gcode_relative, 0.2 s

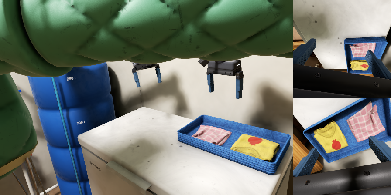R 764 -325 262, 6 -2 -100, 23 97 -1, 110. L 752 52 262, -10 -30 -95, 94 -34 0, 109. Base. Camera 54 -635 504, 66 68 -31, 69 -72 -10

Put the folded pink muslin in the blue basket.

M2
